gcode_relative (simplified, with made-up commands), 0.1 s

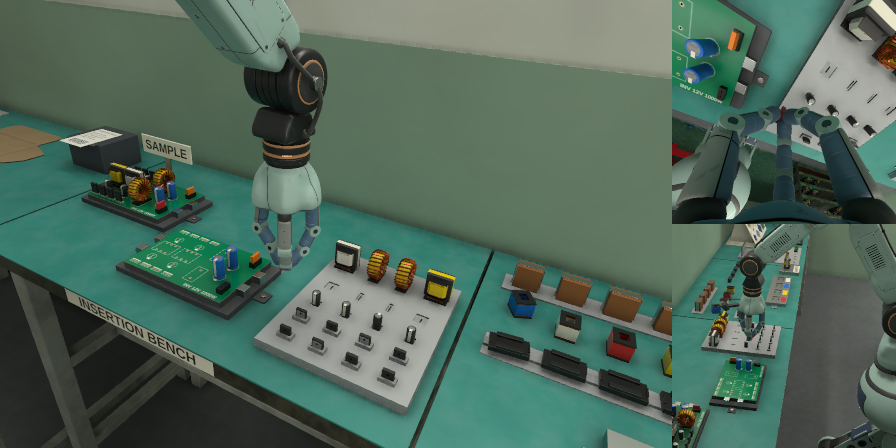R 433 -56 76, 0 -1 -100, -2 -100 1, 2, tips 0 -13 146, 6 4 145, -6 4 146. Base. Camera -18 -348 432, 79 38 -48, 47 -88 6

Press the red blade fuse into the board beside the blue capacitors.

G91 G1 X-9.1 Y19.4 Z-2.5 A0.0 B0.0 C0.3 S0.0
